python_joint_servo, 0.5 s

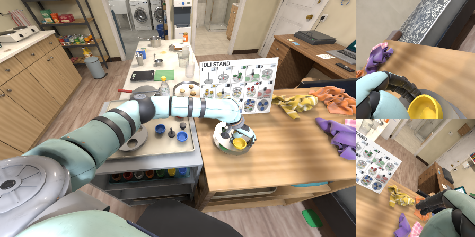R joints 15 138 13 92 156 -85 41, 393 -368 529, 0 0 -100, 100 0 0, 81, tips 13 -10 103, 18 89 104, 3 89 105. L joints 73 22 -70 79 94 -58 5, 472 -97 83, 0 0 -100, -22 98 0, 57, tips 12 -4 104, 21 -72 105, 5 -73 105. Torso joints 310. Base. Head 22 45. Camera 100 28 578, 61 26 -74, 37 -93 -2
right.servo_j([0.268, 2.411, 0.222, 1.613, 2.725, -1.487, 0.716])
right.gripper.move(0.081)
right.move_thumb(0.013, -0.010, 0.103)
right.move_index(0.018, 0.089, 0.104)
right.move_middle(0.003, 0.089, 0.105)
left.servo_j([1.275, 0.388, -1.230, 1.381, 1.636, -1.012, 0.094])
left.gripper.move(0.057)
left.move_thumb(0.012, -0.004, 0.104)
left.move_index(0.021, -0.072, 0.105)
left.move_middle(0.005, -0.073, 0.105)
torso.move(0.310)
base.move(0.000, 0.000, 0.000)
head.move(0.378, 0.782)

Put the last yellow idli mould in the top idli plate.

right.servo_j([0.269, 2.414, 0.224, 1.608, 2.730, -1.493, 0.716])
left.servo_j([1.330, 0.445, -1.243, 1.465, 1.664, -1.027, 0.171])
left.gripper.move(0.067)
left.move_thumb(0.012, 0.001, 0.104)
left.move_index(0.020, -0.080, 0.105)
left.move_middle(0.005, -0.080, 0.105)
torso.move(0.308)
